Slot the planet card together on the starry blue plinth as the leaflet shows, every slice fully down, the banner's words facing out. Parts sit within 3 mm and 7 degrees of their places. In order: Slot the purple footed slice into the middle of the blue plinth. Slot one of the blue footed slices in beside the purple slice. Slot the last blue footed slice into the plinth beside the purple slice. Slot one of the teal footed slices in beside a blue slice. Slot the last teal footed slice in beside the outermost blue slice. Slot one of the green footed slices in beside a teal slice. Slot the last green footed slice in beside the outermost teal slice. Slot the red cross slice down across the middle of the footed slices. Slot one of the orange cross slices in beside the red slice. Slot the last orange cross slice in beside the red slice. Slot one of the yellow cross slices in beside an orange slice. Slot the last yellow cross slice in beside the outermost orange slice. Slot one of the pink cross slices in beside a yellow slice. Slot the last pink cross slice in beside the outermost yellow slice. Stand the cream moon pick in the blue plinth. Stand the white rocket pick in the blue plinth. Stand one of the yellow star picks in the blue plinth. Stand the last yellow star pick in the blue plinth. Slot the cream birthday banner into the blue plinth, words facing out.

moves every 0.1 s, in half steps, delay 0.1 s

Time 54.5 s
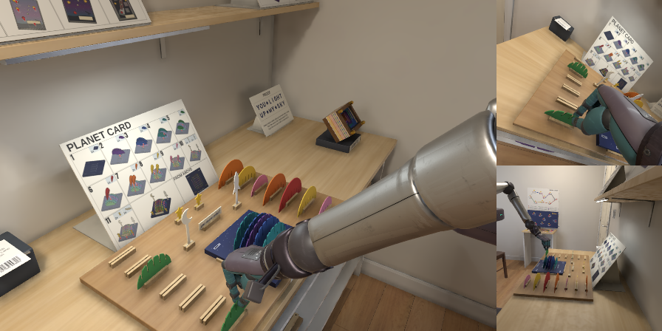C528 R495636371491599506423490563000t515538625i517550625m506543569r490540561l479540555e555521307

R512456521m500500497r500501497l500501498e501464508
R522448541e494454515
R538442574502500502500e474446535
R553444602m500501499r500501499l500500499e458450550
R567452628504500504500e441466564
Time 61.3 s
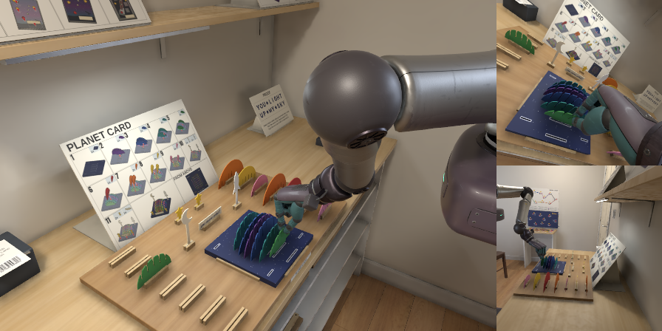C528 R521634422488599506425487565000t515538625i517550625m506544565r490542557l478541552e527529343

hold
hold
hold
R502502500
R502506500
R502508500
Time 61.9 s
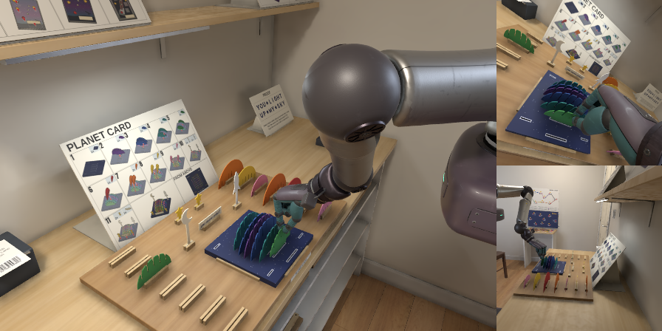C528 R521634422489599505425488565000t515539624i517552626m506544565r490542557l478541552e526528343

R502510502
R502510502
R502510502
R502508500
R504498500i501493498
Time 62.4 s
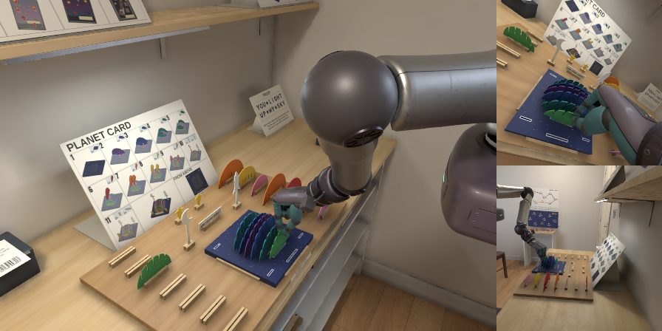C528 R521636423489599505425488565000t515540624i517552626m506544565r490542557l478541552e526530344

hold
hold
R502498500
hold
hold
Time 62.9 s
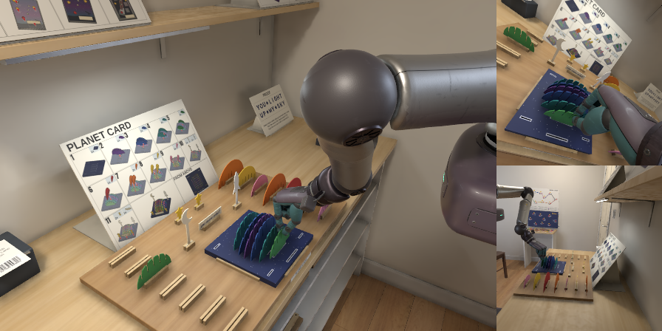C528 R521635422489599505425488565000t516540624i518552626m506544565r490542557l478541552e526529344

R506494497507504507500
R509490495513506511500
R511490493
R506492497507502507500
hold
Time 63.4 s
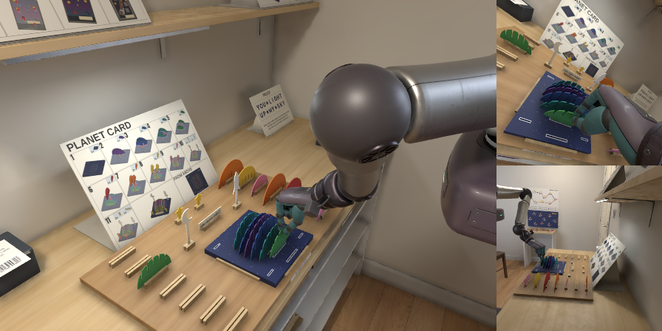C528 R522634422485598511427481566000t516540624i518552626m506544565r490542557l478541552e528532339

hold
R502500500
hold
hold
Rt503507498i500492497
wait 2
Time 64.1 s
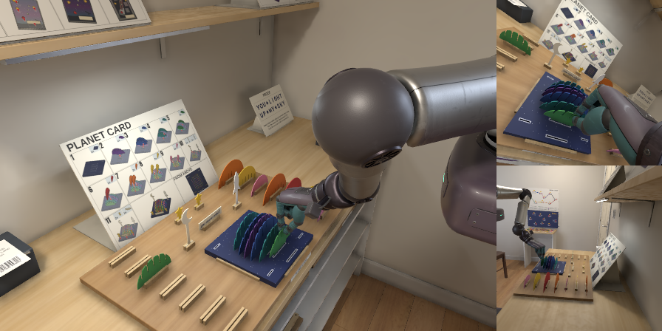C528 R522634422484598512428480566000t516540624i517552626m506544565r490542557l478541552e529532338

hold
R502502500
R502506500
R502510500
R502510502
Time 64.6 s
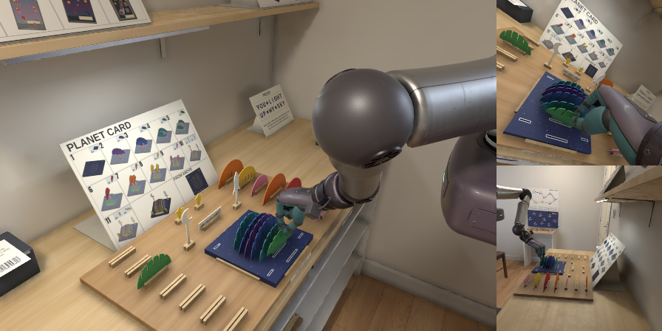C528 R522635422484598512428480566000t516540624i516552626m506544565r490542557l478541552e529533338

R502510502
R502508502
R504498500t501506498
hold
hold
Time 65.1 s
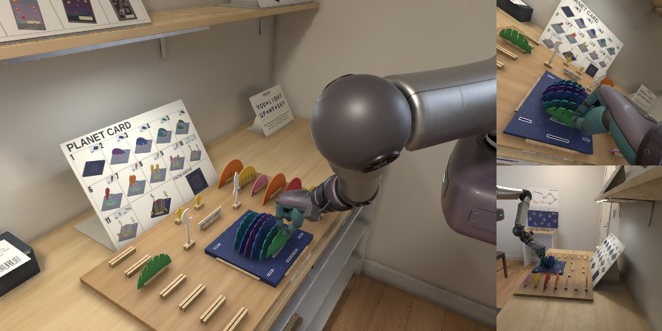C528 R521636422484598512428480566000t516540624i516552626m506544565r490542557l478541552e528534338

hold
hold
hold
R502494500500486500500
R502490500502476500500
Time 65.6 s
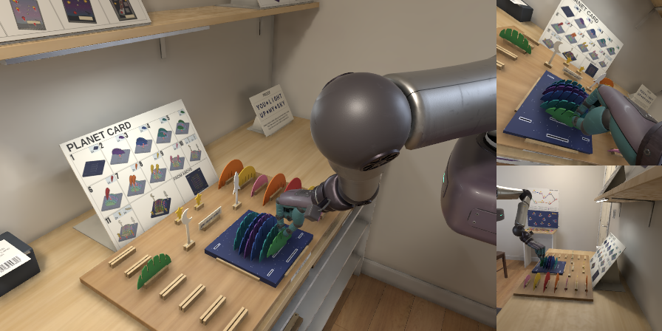C528 R522636422484598512427480566000t516540624i516552626m506544565r490542557l478541552e528534338

R504490502502476500500
R504492500
hold
R502498500
hold
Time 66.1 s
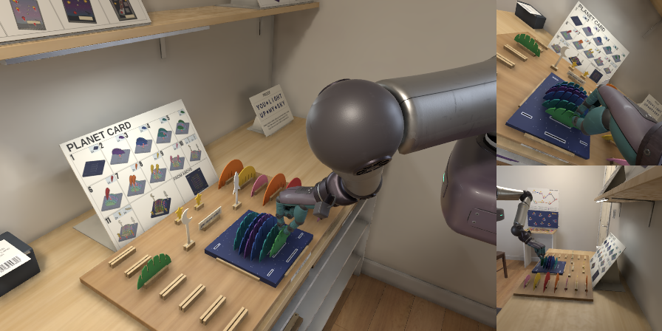C528 R522634422483598511420480557000t516540624i516552626m506544565r490542557l478541552e528536340

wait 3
R502500500
R502504500
R502508500
R502510500
R502510500
R502510500
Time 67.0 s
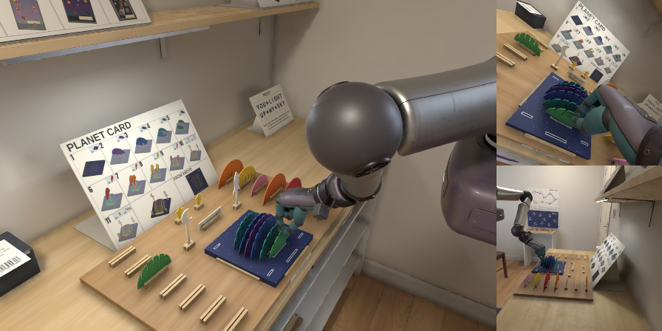C528 R521635422482598511420480557000t516540624i516552626m506544565r490542557l478541552e528537340

R502508500
hold
Rt500506498
hold
hold
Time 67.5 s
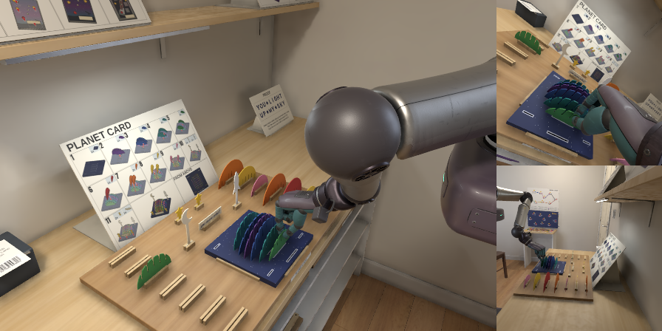C528 R521637422483598511420480557000t516539624i516552626m506544565r490542557l478541552e528538341

Rt500503499i500496499
R502500500t501500500i500501500
Rt501498500i500502500
R504496500t500496500i499504500
R504488500t500490500i498514500m500500502r500500502l500500502e503496492
R506478499t500489499i499513498m500499505
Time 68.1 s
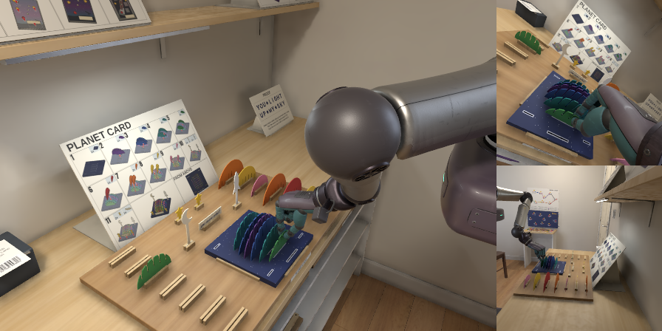C528 R521637422483598511420480557000t516536624i516552626m506544565r490542557l478541552e528538341

R504466498t500494500i499512498m500500506r500498506l501498505
R502456498t499499500i499505500m500500502r500499505l500499503
R492448499m500500502r500499505l500500503
R477444493m500500502r500500502l500500502e507432487
R441442484498502498500i500499500r500500502e518414478
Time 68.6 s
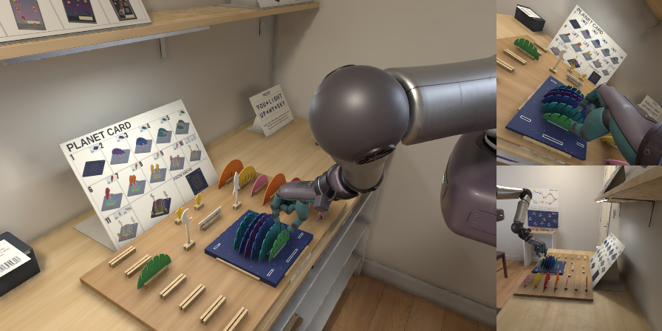C528 R520628421483598511420480557011t515528624i515566626m507544571r490540565l478540557e528529339

R408446474m500500502
R379456465496504496500m500500502l501500501
R365468462496504496500i500499500
R356482458497504494500
R354492458497504494500l500500501e510460503
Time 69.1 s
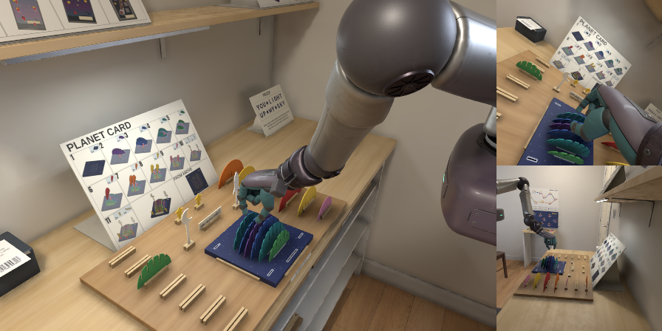C528 R496620414486599509421483559011t515529624i515565626m507544573r490541566l479540559e533510336

R352504456498504496500e499484512
R354514456498504496500e488502521
R356526458498504496500e479518532
R361534461496504496500e472536537
R377544465496504496500e470550539
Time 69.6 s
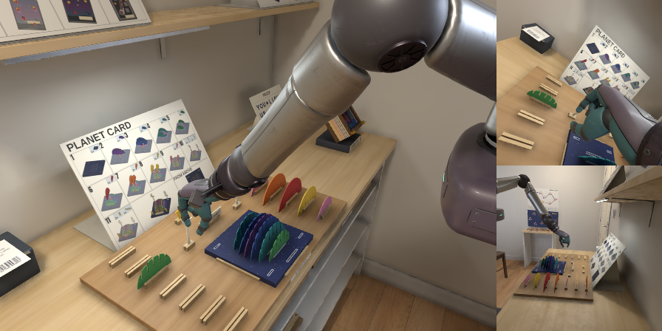C528 R467623406490599507422487561011t515529624i515565626m507544574r490540566l479539560e531508340

R398548471
R434546481
R463540488500502500500
R487530495
R496522498
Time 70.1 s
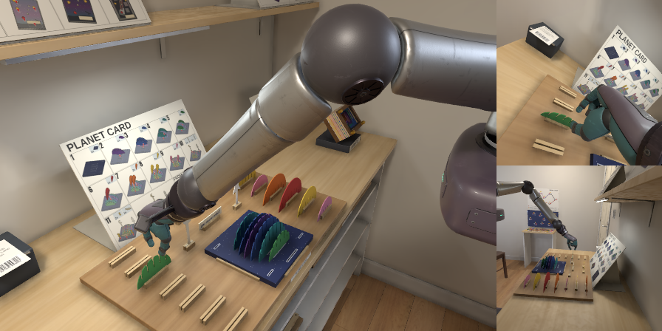C528 R450632401492600506423490563011t515529624i515565626m507544574r490540566l479539560e526519347

hold
hold
hold
hold
R504510500t500504500i501494500
R504520500
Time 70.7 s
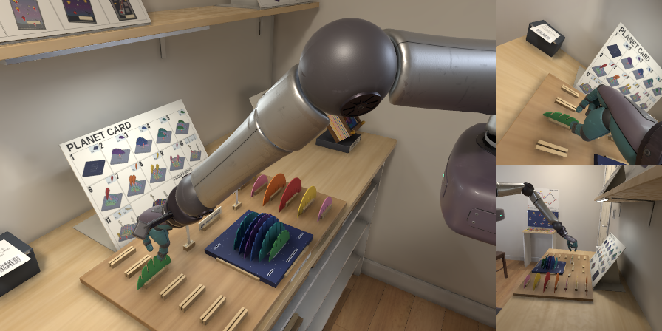C528 R449635401492599506423490563010t515529624i515565626m507544574r490540566l479539560e526522347

R502524500500502500500t500504500i501494500
R502516500t500504500i500494500
Rt500504500i500494500
R504502500t500504500i501494499
Rt500504500i501495499
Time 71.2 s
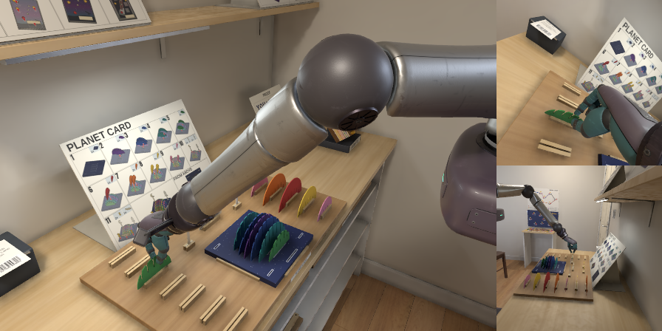C528 R449638401492599506424490564000t515535624i516555626m507544574r490540566l479539560e525526346

Rt500504500
Rt500504500
Rt500503499i500497499
R502496500t501505497i501493497m500500497r500500497l500500497
R502492500t501505498
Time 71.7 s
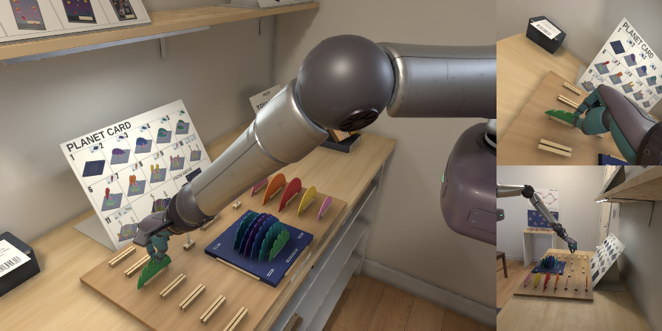C528 R449639401492599506424490564000t515538624i516552625m507544574r490540566l479539560e525526346

R502486500t501507498i501493498m500500497r500500497l501500497
R504480502m500500497r500500497l501501498
R506472503m500500497r500500497l501501498
R508464505m500500497r500500497l500500498
R521454514m500500497r500500497l500500498
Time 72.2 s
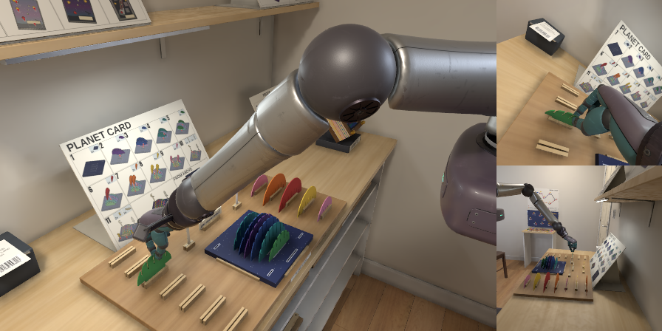C528 R450635401492599506424490564000t515538624i517551625m507544568r490540561l479540555e526523346

R541446531498500500500
R570440556496500498500m500501498r500501498l500501498
R598442577496500496500
R619454593497500494500
R628468600497498494500m500500499r499501499
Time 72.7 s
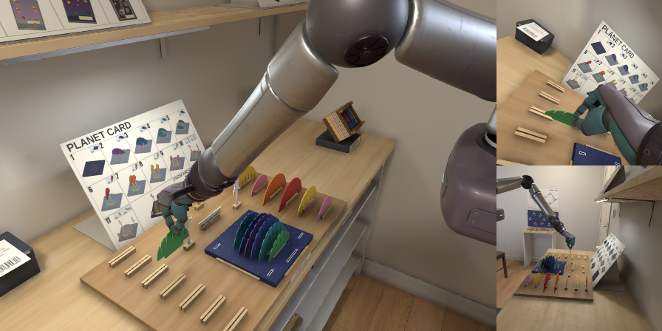C528 R462624411493600505424492564000t515538624i517551625m507545565r490541558l479541552e527510350

R632486603497498494500
R630502602495498493500
R623522595
R608538584496500496500
R578546559
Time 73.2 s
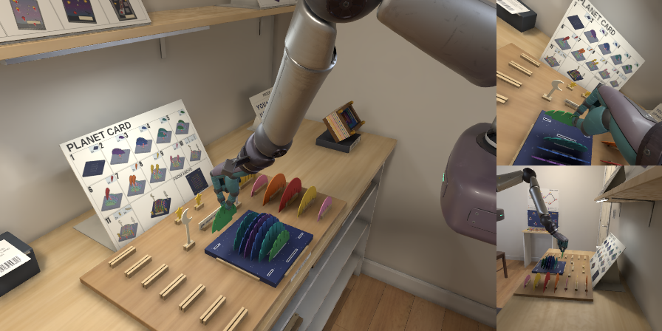C528 R489624432498600502423497563000t515538624i517551625m507545564r490542557l478541552e527500365

R549546535498500498500
R522536516
R509526507
R504514500
R502506500
